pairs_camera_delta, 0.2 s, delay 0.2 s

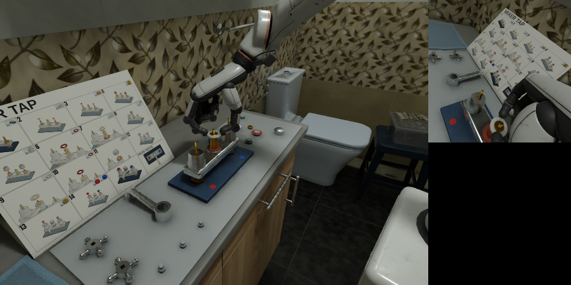R -3 -19 673, 1 92 39, -100 2 -1, 17, tips 24 38 155, 24 90 157, 9 62 96, -14 59 85, -30 57 77. Base. Camera 453, -2 -86 -52

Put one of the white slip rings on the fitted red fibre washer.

position x=+0 y=+17 z=+10 grip=-15 thumb thumb_x=+0 thumb_y=+3 thumb_z=-1 index index_x=+0 index_y=-3 index_z=-1 middle middle_x=+0 middle_y=+0 middle_z=+0 ring ring_x=+0 ring_y=+0 ring_z=+0 little little_x=+0 little_y=+0 little_z=-1 | base forward=+0 left=+0 turn_left=+0.0
